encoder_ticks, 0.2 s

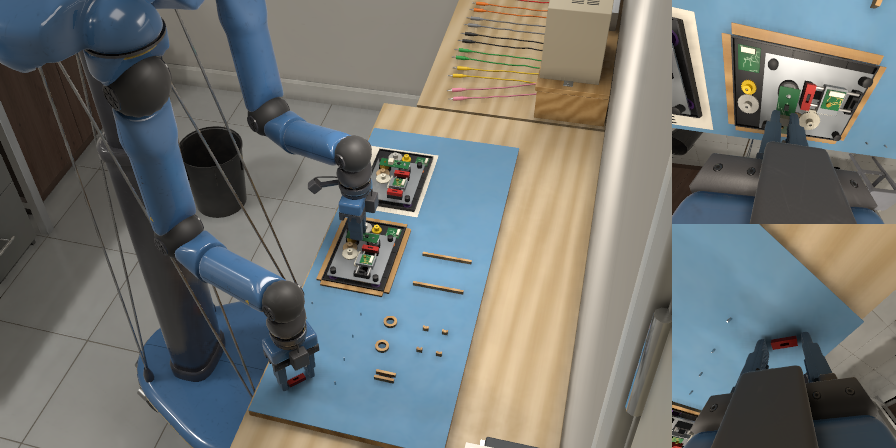R joints 27 -6 110 0 -104 16, 362 -361 36, 0 0 -100, -68 -73 0, 48. L joints -33 2 108 0 -110 33, 378 18 71, -1 0 -100, 0 -100 0, 13. Torso joints 720. Base. Camera 821 -1246 1400, -26 67 -70, 95 30 -7
2358,1983,3295,2047,865,2226,48,1669,2066,3279,2051,796,2427,13,720,0,0,2048

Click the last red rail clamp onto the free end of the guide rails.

2358,1983,3290,2047,870,2226,48,1669,2065,3276,2051,801,2427,9,720,0,0,2048
